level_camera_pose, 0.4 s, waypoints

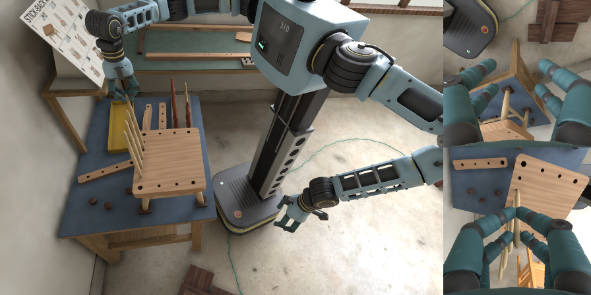R -282 493 612, 1 100 0, 90 -1 43, 0, tips 19 -8 130, 19 5 131, -19 10 131, -19 -12 131. L 280 731 299, -20 98 7, -33 0 -94, 50, tips 19 33 131, 19 -33 131, -19 -33 131, -19 33 131. Base. Camera 1595, 7 77 63, 100 -9 0
R430623403501600500590499543000t500500500i500500500m500500500r500500500 L570683325480598507467500406050t500500500i500500500m500500500r500500500 B500500500

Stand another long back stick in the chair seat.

R429624403501600500590499543000t500501499i500496498m500495498r500506498 L570683325481598507467500406049
